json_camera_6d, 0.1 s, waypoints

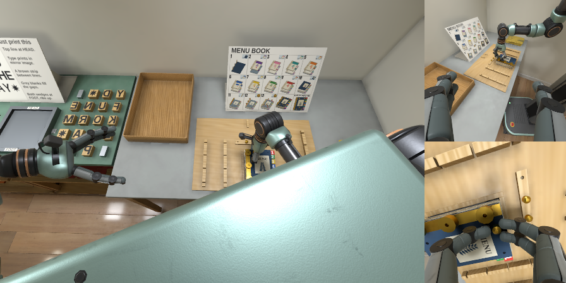R 182 48 825, 0 44 90, 24 -87 43, 12, tips 0 -16 129, 12 14 131, -12 14 131. L -256 34 497, 80 -7 59, 37 83 -41, 126, tips 0 75 145, 12 -74 147, -12 -74 147. Base. Camera 816, 0 -44 -90
{"right": {"position": [0.182, 0.048, 0.825], "rotation": [-0.972, -0.210, 0.107, 0.236, -0.871, 0.431], "gripper": 0.012, "thumb": [0.000, -0.016, 0.129], "index": [0.012, 0.014, 0.131], "middle": [-0.012, 0.014, 0.131]}, "left": {"position": [-0.256, 0.034, 0.497], "rotation": [0.464, -0.548, -0.696, 0.371, 0.834, -0.409], "gripper": 0.126, "thumb": [0.000, 0.075, 0.145], "index": [0.012, -0.074, 0.147], "middle": [-0.012, -0.074, 0.147]}, "base": [0.000, 0.000, 0.000]}

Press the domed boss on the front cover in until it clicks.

{"right": {"position": [0.183, 0.046, 0.822], "rotation": [-0.974, -0.203, 0.104, 0.228, -0.872, 0.433], "gripper": 0.012, "thumb": [0.000, -0.016, 0.130], "index": [0.012, 0.015, 0.131], "middle": [-0.012, 0.015, 0.131]}, "left": {"position": [-0.256, 0.034, 0.497], "rotation": [0.466, -0.549, -0.694, 0.371, 0.833, -0.410], "gripper": 0.126, "thumb": [0.000, 0.075, 0.145], "index": [0.012, -0.074, 0.147], "middle": [-0.012, -0.074, 0.147]}, "base": [0.000, 0.000, 0.001]}
